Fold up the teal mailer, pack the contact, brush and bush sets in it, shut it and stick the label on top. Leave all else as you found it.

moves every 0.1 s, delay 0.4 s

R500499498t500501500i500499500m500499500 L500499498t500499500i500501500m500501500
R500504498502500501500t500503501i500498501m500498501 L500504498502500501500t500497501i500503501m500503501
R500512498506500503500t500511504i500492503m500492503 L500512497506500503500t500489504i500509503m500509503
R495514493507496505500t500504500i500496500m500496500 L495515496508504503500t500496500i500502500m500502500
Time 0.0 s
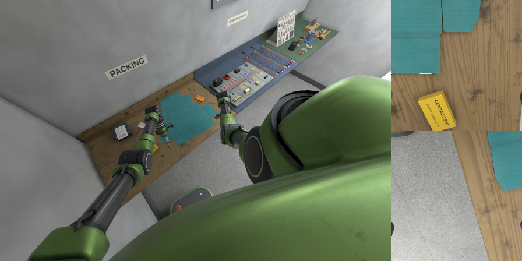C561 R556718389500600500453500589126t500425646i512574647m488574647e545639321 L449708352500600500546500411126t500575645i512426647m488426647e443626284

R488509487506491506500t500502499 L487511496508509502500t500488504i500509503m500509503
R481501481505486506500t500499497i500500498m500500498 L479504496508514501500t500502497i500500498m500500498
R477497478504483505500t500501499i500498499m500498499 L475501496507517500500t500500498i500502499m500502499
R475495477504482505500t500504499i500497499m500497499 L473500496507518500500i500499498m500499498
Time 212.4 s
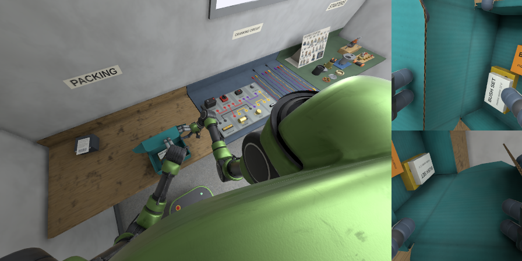C561 R475695352409526469474404496089t500447646i512553647m488552648e540654285 L463685327460561569531580448091t500555645i512447647m488448647e447656220

Rt500472492i500501499m500502500 Lm500502501
L499501501
Rt500471492m500502500 Li500502500
Ri500502500m500502500
Rt500471492
Rt500470491i500503500m500502500 Lm500502500
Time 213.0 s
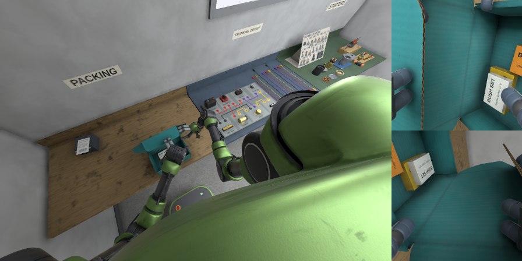C561 R475695352409526469474404496089t500447646i512553647m488552647e540654285 L463686327460561568531579448092t500555645i512447647m488446647e447656220

Li500502501
Rt500469491
L499496501501500501500i500502501
L498487502504500503500
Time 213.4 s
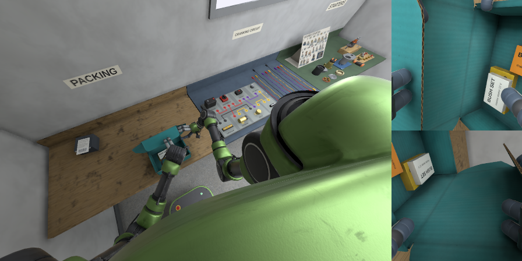C561 R475695352409526469474404496090t500447646i512553647m488554647e539654285 L463685327460561569531579448092t500555645i512446646m488446647e446656220

L497477504508500505500
Rt500469490i500499500m500499500 L496471506510500506500
R502503496m500499500 L495469502511500506500i500501500
R506496491t500468490 L496471494511500506500
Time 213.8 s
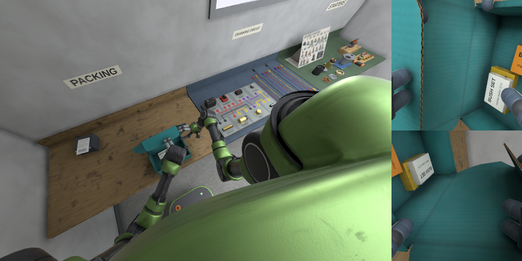C561 R475695352409526468474404496091t500446646i512555647m488554647e539654285 L463685327459560569531580449092t500555645i512446647m488446647e446656220

R513491489t500494499i500498500m500499500 L497473481510500506500i500500499m500499500
R522487489t500507501i500495501m500496501 L500475468508500505500i500499499
R530486494t500516502i500493501m500493501 L494481462505506506500t500497500i500500499m500501500
R535484502t500519501i500492500m500492500 L482491465500516507500t500493500i500503500m500505500
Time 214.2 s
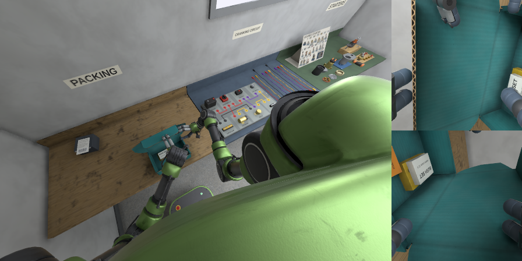C561 R475694351409526469474404496094t500444645i512555646m488554647e540654285 L462675328456549575526587458091t500555645i512447647m488447647e446656219

R539486507t500511500i500495500m500495500 L468501472496525508500t500499500i500501500m500501500
R540488510t500499499i500501499m500501499 L460507477493531509500t500495500i500505500m500504500
R534487511505496500500t500502500i500496500m500497500 L458508479492533509500t500498500
R523485510514490500500t500498500i500498500m500498500 L459508479491533509500t500495500i500503500
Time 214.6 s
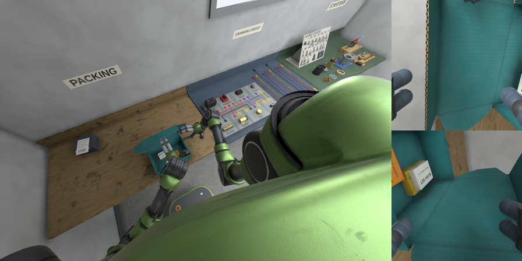C561 R481690348409526469473404496084t500449646i512550647m488550647e541655280 L460668318456540580519591464090t500554645i512447646m488447647e441655209

R512481509523485499500t500503500i500495500m500496500 L460508478491533510500t500497500i500503500m500502500
R506480508528481499500t500501500i500500499m500501500 L461508478491533510500t500497500i500503500m500502500
R503480507530480499500t500504500i500497500m500498500 L461508479492534510500t500494500i500506500m500505500
R503480507530479499500i500497500m500497500 L460507480492534510500t500499500i500501500m500500499
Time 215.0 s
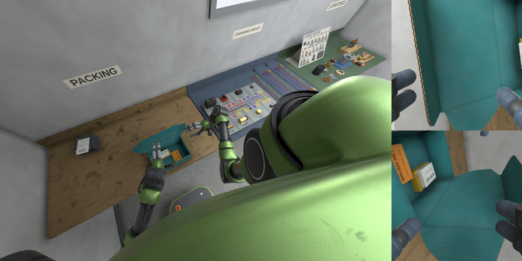C561 R494686352409527468474404494075t500455645i512546647m488547647e543655282 L448670311481544588496589455081t500549645i512452646m488451647e438652191

R502480507531480499500t500505500i500495501m500492500 L459507481492534510500t500496500i500504500m500503500
R503480507531480499500t500505500i500495500m500496500 L459508480491534510500t500498500i500503500m500503500
R503480507531480499500t500505500i500495500m500495500 L463506484493532511500t500496500i500505500m500505500
R502480507530480500500t500505500i500495500m500495500 L469501491498531514500m500505500
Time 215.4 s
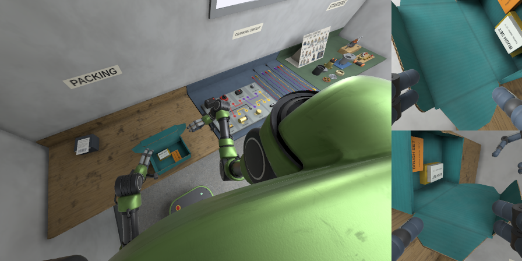C561 R496680354417539460477411460070t500458646i512543646m488545647e543654284 L436673305509552585469583453073t500544645i512455646m488454647e450649183

R500481508530480500500t500505500i500495500 L476496499502529515500t500496500i500504500m500505500
R496483510530480499500t500505500i500495500m500495500 L480493504505528517500t500498500i500501500m500501500
R489488514530480499500t500505500i500495500m500495500 L481492506506528517500t500495500i500504500m500503500
R481493518531480499500t500505500i500495500m500495500 L481493507507528517500t500499500i500501500m500501500
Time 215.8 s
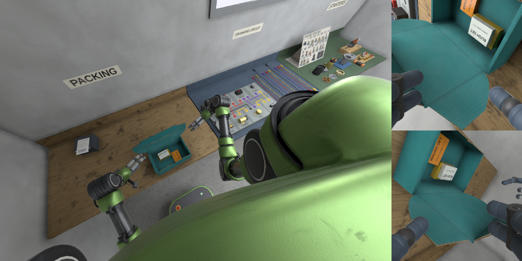C561 R498674357428555458489431428059t500463646i512538647m488539647e542654284 L423675299532561573444574463067t500542645i512459646m488457646e459652193

R474503516527482500500t500505500i500495500m500494500 L481493507507528516500t500496500i500503500m500504500
R470514511522486500500t500503500i500495500m500494500 L481493507507528516500i500503500
R474518504514491500500t500503499i500498499m500497499 L481492507507528516500t500496500i500505500m500505500
R483514500508495500500t500507499i500495499m500495499 L482492507506528517500i500505500m500505500
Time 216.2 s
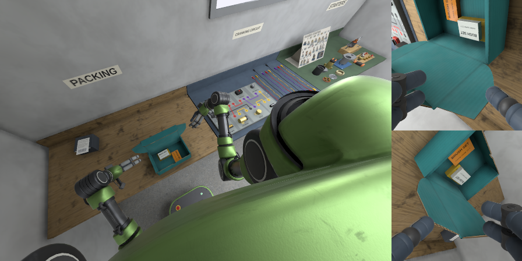C561 R496670361438570464507460409048t500469646i512533647m488533647e542654285 L417673301543564564423563488060t500538645i512462646m488461647e457654202

Rt500501500i500498500m500498500 L483493510507527517500t500496500i500505500m500505500
Rt500499500m500499500 L485494515507527517500i500504500m500505500
L487496522507527516500t500495500i500505500m500505500
L489498528506528516500t500499500i500501500m500501500
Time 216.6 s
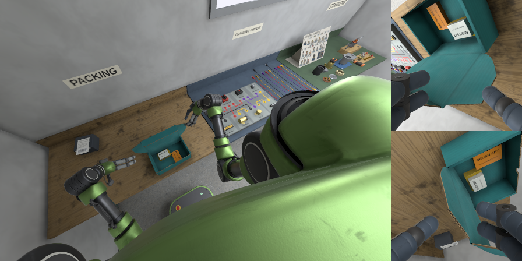C561 R487674365444578472522482404038t500473645i512528646m488528647e540654284 L411671303550567554415548519053t500535646i512465646m488464647e453655209

L494505531506525514500t500496499i500503499m500503499
L503515531505519511500t500498500i500503500m500503500
L508518524503512507500t500496500
L508513514t500493498i500505499m500505499
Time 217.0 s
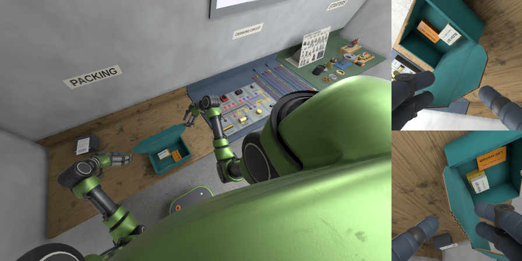C561 R486675365444578473523483404036t500473645i512526647m488526647e540654283 L406669308552574543418530549044t500530646i512470646m488470647e447656216

Lt500499500i500501500m500501500
Lt500501500
hold
hold
